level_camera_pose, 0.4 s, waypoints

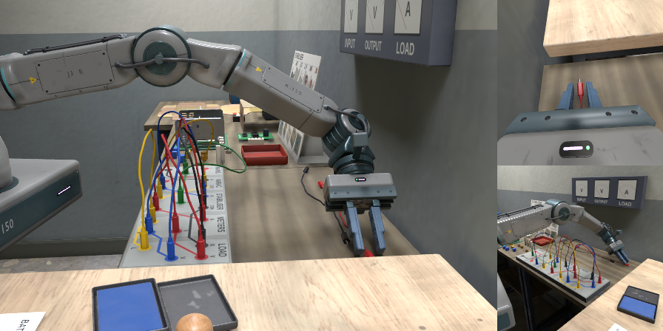R 186 330 724, 5 66 -75, -100 0 -6, 23. Base. Camera 354, 0 26 96, 100 1 0
R547582431505566425400500494023 B500500500

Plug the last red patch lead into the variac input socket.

R547585431
